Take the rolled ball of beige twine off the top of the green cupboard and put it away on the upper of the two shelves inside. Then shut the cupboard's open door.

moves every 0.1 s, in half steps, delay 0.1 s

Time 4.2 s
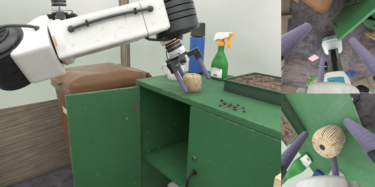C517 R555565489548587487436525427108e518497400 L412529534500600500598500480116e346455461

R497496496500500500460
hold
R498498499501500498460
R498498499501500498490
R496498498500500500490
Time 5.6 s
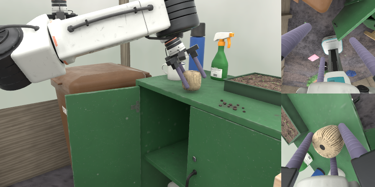C517 R553560488548587488437525427078e518494397 L412529534500600500598500480116e346455461

R418474467500486500500
R408492464500484500500
R406504463499484502500
R407514465497484501500
R411532474498482499500
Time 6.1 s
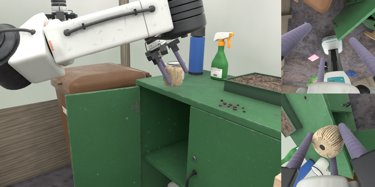C517 R529557480550587496448525418078e520496387 L412529534500600500598500480116e346456461

R417548485500480500500
R435568499499480502500
R453584511499480502500
R467592519501482503500
R477592522502484501500
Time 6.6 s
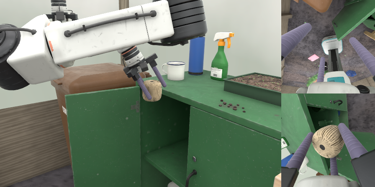C517 R512575480550586504464525410078e520500391 L412529534500600500598500480116e346456461

R482594524502484501500
R481592526502482501500
R482588524502484501500
R485582524502484501500
R488564518502488501500
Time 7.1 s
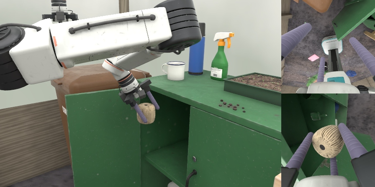C517 R507600487549587511478525406078e519506402 L412529534500600500598500480116e346455461

R491544513502492501500
R494520506
R497504501
hold
hold
